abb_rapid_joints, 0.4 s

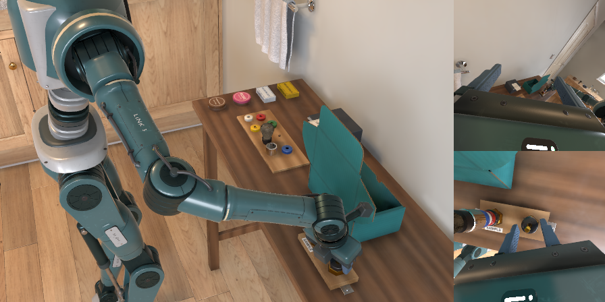R joints 12 68 -19 65 -93 61 -43, 431 -588 46, 32 13 -94, 35 -94 -1, 44. L joints 0 75 33 136 -70 38 8, 388 209 520, 65 -76 -7, -73 -64 23, 110. Torso joints 482. Base. Camera -71 -1198 962, 29 72 -63, 93 -38 -1
T_ROB_R: MoveAbsJ [12.2,67.9,-19.4,64.9,-92.9,60.8,-42.6], vmax, fine, tool0;
T_ROB_R: g_MoveTo 43.8;
T_ROB_L: MoveAbsJ [-0.5,74.7,33.1,136.4,-70.4,37.5,8.4], vmax, fine, tool0;
T_ROB_L: g_MoveTo 110.0;
Set_torso [482.2];
Set_base [0.0,0.0,0.0];

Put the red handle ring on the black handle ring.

T_ROB_R: MoveAbsJ [15.9,73.5,-30.8,66.3,-84.5,55.9,-42.5], vmax, fine, tool0;
T_ROB_L: MoveAbsJ [-0.4,74.7,33.2,136.4,-70.4,37.6,8.4], vmax, fine, tool0;
Set_base [-0.2,0.1,0.0];
